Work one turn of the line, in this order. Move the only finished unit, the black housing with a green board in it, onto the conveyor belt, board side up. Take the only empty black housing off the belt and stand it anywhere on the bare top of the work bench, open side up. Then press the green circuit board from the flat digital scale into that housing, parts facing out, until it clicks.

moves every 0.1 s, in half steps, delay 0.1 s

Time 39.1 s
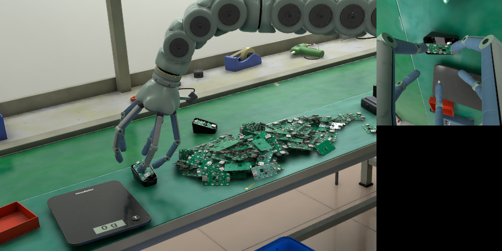C521 R462620524459591507468493405072t500458691i540487692m525534691r475534691l459487691e546543518

R503502504t500505500i495502500m497496500r503496500l504501500
R501504503t500505500i495502500r503496500l504501500
R504502502501500498500t500505500i495502500m498497500r503496500l504501500
R503502504t500505500i495502500m497497500r503496500l504501500
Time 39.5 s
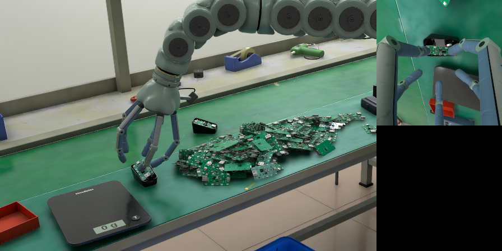C521 R463621525460591507468493406060t500465691i533489692m522530691r479529691l464488691e546544519

R503504504501502498500t500505500i495502500m498497500r503497500l504501500
R504502504t500505500i495502500m498497500r502497500l504501500
R503504504t500505500i495502500m498497500r502497500l504501500
R503502504501502498500t500505500i495502500m498497500r502497500l504501500
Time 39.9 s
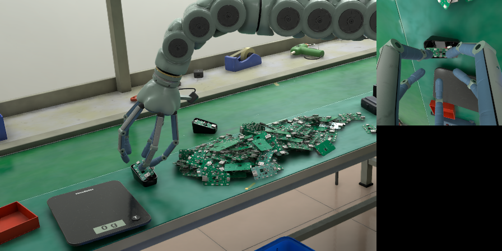C521 R463621525461592507467493406049t500472691i527491692m519526691r482525691l469490691e546545519

R503502504t500505500i495502500m498497500r502497500l504501500
Rt500505500i495502500m498497500r502497500l504501500
R502500505t500505500i495502500m498497500r502497500l504501500
R503504504501502498500t500505500i495502500m498497500r502497500l504501500
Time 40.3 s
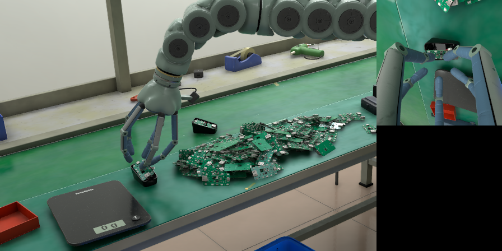C521 R464621526462592508466494406038t500479691i520493692m516523691r485521691l474491691e546545519

R503502504t500505500i495502500m498497500r502497500l504501500
R502502501t500505500i495502500m498497500r502497500l504501500
R501502503t500505500i495502500m498497500r502497500l504501500
Rt500505500i495502500m498497500r502497500l504501500
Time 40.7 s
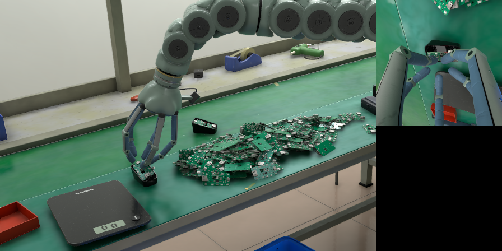C521 R464622527462592509465495406027t500486691i514496692m514519691r487518691l479493691e546546519

Rt500505500i495502500m498497500r502497500l504501500
Rt500505500i495502500m498497500r502497500l504501500
Rt500505500i495502500m498497500r502497500l504501500
Rt500505500i494502500m498497501r502497501l504501501
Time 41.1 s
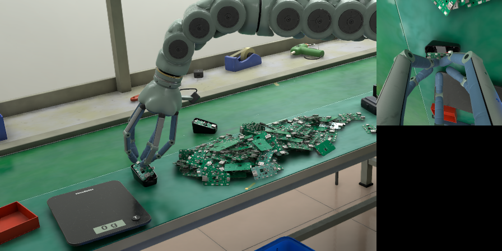C521 R464622527462592509465495406017t500492692i508497692m511515691r490514691l483495691e546545519

Rt500506499i494502499m498497500r502497500l504501500
Rt500505499m497496500r503496500l505502500
Rm497496500r503496500l505502500
R502500501m497496500r503496500l505502500
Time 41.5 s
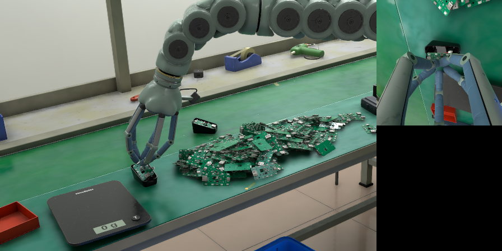C521 R464622527462592509465495406009t500494693i507498693m508511691r493510691l489496692e546545519

Rm497496500r503496500l506502499
Ri495501498m497496500r503496500l506502499
Rm497495499r503495499l507502499
Rm496495499r504495499
Rt500504498i496501498m496494499
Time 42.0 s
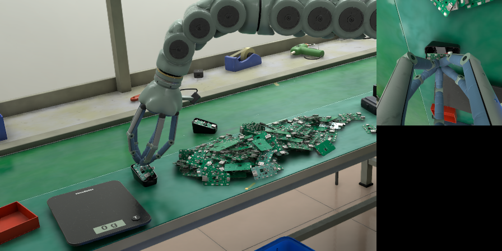C521 R465622527462592509465495406003t500494693i507498693m505508692r496506692l491497693e546545519

R500502500t500505497i493502497m497495497r503495497l508502496
R501506498t500508497i490503496m495493496r505493496l511503496
R499512497t500507497l510503496
R499516497i491503496l510503496
R498518499e495512491
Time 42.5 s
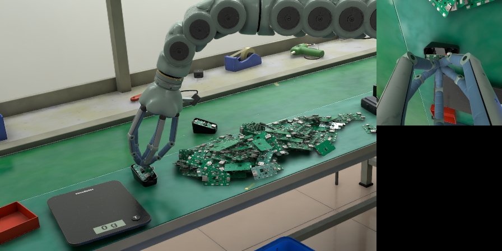C521 R465623527462592509465495406002t500494692i507498693m505507692r496505692l492497693e546545519

R499514502e496510494
R500512504i492503496e496508498
R501512507t500506497l509503496e496506503
R499512502500500500500e497506501
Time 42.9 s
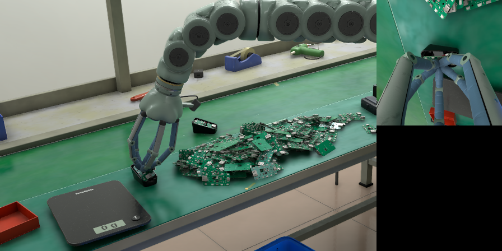C521 R465627527463592509465495406002t500494692i507498693m505507692r496505692l492497693e546547518

R499512502t500509496i489504495m494491495r506491495l512504494e496506500
R500514500t500514494i481506492m489485492r511485492l519506491e496508500
R500514500t500517492i477507489m487482489r513482489l523508488e497508501
R500514500t500514494i482506492m490486492r510486492l519506491
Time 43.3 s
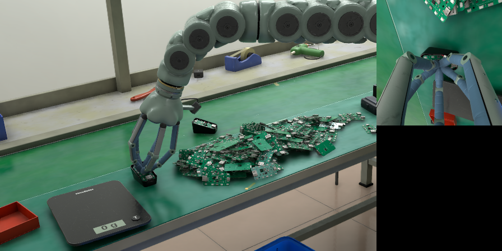C521 R465628527462592509465494407000t500495692i506498692m504506692r497505692l493498692e546548518

Rt500514494i480506491m489485492r511485491l520507491
Rt500516493i478507490m488484491r512484491l522507490
Ri477507489m488483490r513483490l523507489
hold
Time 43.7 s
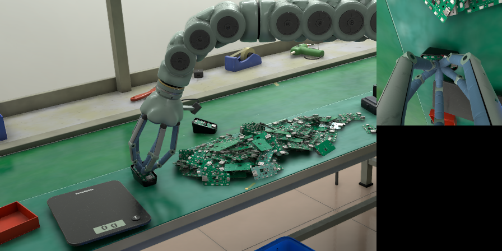C521 R465628527462592509465494407000t500495691i506498692m504506691r497504691l493498692e546548518

Rt500517493
R500508500
R500502500
R499490497
R501478498t500516493r512483490l522507489
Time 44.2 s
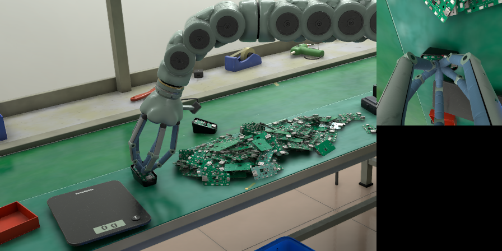C521 R465628527462592509465495406000t500496692i506498692m504506691r497504691l493498692e546548518

R502460501t500507496i487504493m494491494r506491494l513504493
R504448500t500489499i506498498m504506499r495507499l494498498
R511444496t500481499i519494499m512516500r487517500l482494499
R520446496t500478500i519494500m512516501r487518501l481494500
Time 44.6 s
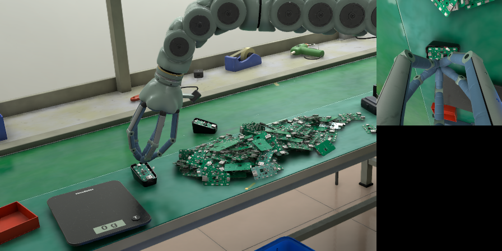C521 R465619527462592509465494406009t500489690i510497690m507509690r494508690l489497691e546543518

R524450496t500487501
R520448496i505498501
R516460495
R511470496
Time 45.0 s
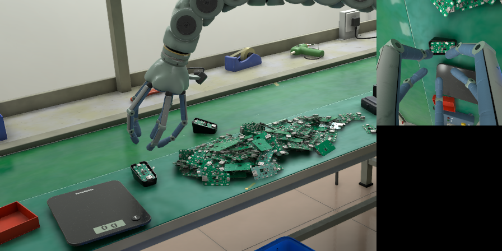C521 R469609526462592509465494406045t500472692i527491691m517523691r483523691l473491691e550529518

R508488497
hold
hold
hold
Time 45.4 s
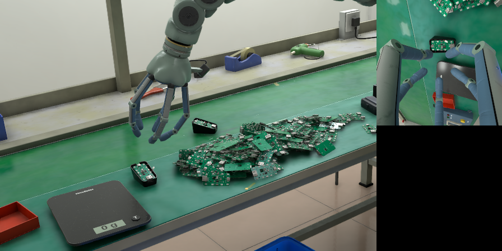C521 R471606526462592509465494406045t500471692i527491692m517523691r483524691l472491691e552525518

hold
hold
hold
hold
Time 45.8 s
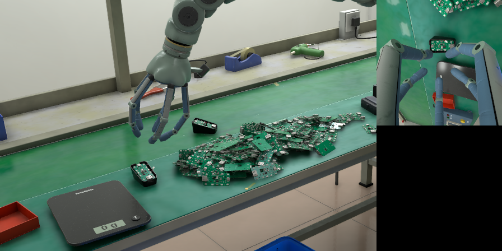C521 R471606526463592509465495406045t500471692i527491692m517523691r483524691l472491691e552526518

hold
hold
hold
hold
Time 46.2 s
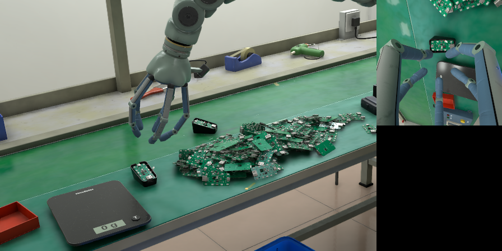C521 R471606526463592509465495406045t500471692i527491692m517523691r483524691l472491691e552526518

done
